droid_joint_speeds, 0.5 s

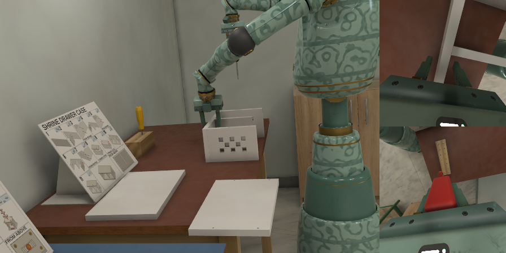R joints 79 71 -72 106 129 -120 -15, 411 -392 1193, -1 0 -100, 100 0 -1, 42. L joints 65 12 -98 60 100 -64 -24, 483 33 915, 1 -25 -97, -100 1 -1, 50. Torso joints 505. Base. Camera 147 1802 1297, 23 -95 -21, -97 -21 -11

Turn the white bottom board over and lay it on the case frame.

[0.00, 0.00, 0.00, 0.00, 0.00, 0.00, 0.00, 0.71, 0.26, 0.36, -0.03, 0.77, -0.30, -0.09, 0.07, 0.55, 0.000, 0.000, 0.000, 0.000]
